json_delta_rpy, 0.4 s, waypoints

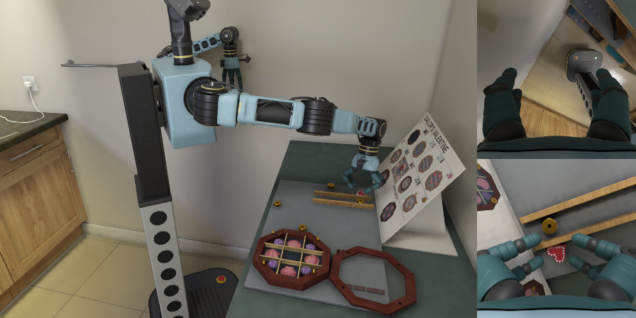R 554 -281 38, -19 -14 -97, -60 80 0, 37, tips 19 -27 111, 19 26 111, -19 26 111, -19 -26 111. L 322 360 284, 0 0 -100, 0 -100 0, 112, tips 19 66 131, 19 -66 131, -19 -66 131, -19 66 131. Base. Camera -134 -1072 662, 28 85 -44, 94 -33 -4

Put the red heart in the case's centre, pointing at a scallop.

{"right": {"position": {"x": 0.2, "y": -1.2, "z": -25.0}, "thumb": {"thumb_x": 0.0, "thumb_y": 0.2, "thumb_z": 0.3}, "index": {"index_x": 0.0, "index_y": -0.3, "index_z": 0.3}, "middle": {"middle_x": 0.0, "middle_y": 0.5, "middle_z": 0.8}, "ring": {"ring_x": 0.0, "ring_y": 0.0, "ring_z": 0.7}}, "left": {"position": {"x": -0.1, "y": 0.1, "z": 0.0}, "thumb": {"thumb_x": 0.0, "thumb_y": 0.1, "thumb_z": 0.0}, "index": {"index_x": 0.0, "index_y": 0.1, "index_z": 0.6}, "ring": {"ring_x": 0.0, "ring_y": -0.1, "ring_z": 0.0}}}
